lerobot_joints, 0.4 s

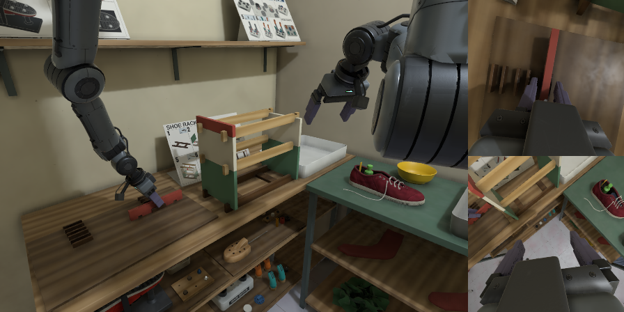R joints -29 -5 5 136 -59 -69 25, 329 -135 406, 49 28 -83, 50 -87 0, 94. L joints 2 31 -14 36 -32 1 4, 336 453 45, 39 -20 -90, -46 -89 0, 36. Torso joints 779. Base. Camera -380 -121 565, 88 31 -37, 32 -95 -3
{"right_j1.pos": -28.9, "right_j2.pos": -4.8, "right_j3.pos": 4.9, "right_j4.pos": 136.4, "right_j5.pos": -58.9, "right_j6.pos": -69.1, "right_j7.pos": 24.7, "right_grip.pos": 100, "left_j1.pos": 1.9, "left_j2.pos": 31.0, "left_j3.pos": -14.4, "left_j4.pos": 36.2, "left_j5.pos": -32.3, "left_j6.pos": 0.6, "left_j7.pos": 3.8, "left_grip.pos": 38, "t1.pos": 778.7, "forward.pos": 0.0, "left.pos": 0.0, "turn_left.pos": 0.0}

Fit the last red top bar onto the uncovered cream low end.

{"right_j1.pos": -28.9, "right_j2.pos": -4.8, "right_j3.pos": 4.9, "right_j4.pos": 136.4, "right_j5.pos": -59.0, "right_j6.pos": -69.0, "right_j7.pos": 24.7, "right_grip.pos": 100, "left_j1.pos": 1.6, "left_j2.pos": 31.1, "left_j3.pos": -14.3, "left_j4.pos": 36.5, "left_j5.pos": -32.3, "left_j6.pos": 0.5, "left_j7.pos": 3.9, "left_grip.pos": 0, "t1.pos": 778.7, "forward.pos": 0.1, "left.pos": -0.1, "turn_left.pos": 0.0}
